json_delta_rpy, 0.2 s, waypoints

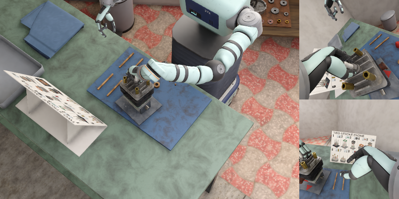R 527 -221 314, 19 59 -79, 95 -31 0, 19, tips 13 17 105, 13 61 106, 5 37 62. L 606 -6 241, -1 -2 -100, -6 100 -2, 19, tips 11 -24 104, 20 -55 105, 5 -55 105. Base. Camera 1276 623 1719, -37 -31 -87, -62 79 -2

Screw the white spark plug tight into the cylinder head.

{"right": {"position": {"x": -0.1, "y": 0.0, "z": 0.0}, "thumb": {"thumb_x": 0.3, "thumb_y": 0.8, "thumb_z": 0.0}, "index": {"index_x": 0.1, "index_y": -0.7, "index_z": -0.1}, "middle": {"middle_x": -0.2, "middle_y": 0.2, "middle_z": -0.3}}, "left": {"position": {"x": -0.1, "y": 0.6, "z": 0.0}, "rotation": {"roll": 0.4, "pitch": -0.1, "yaw": 0.2}, "grip": 0.30, "thumb": {"thumb_x": 0.0, "thumb_y": 3.0, "thumb_z": 0.0}, "index": {"index_x": 0.0, "index_y": -3.0, "index_z": 0.0}, "middle": {"middle_x": 0.0, "middle_y": -3.0, "middle_z": 0.0}}, "base": {"forward": 0.0, "left": 0.1, "turn_left": 0.0}}
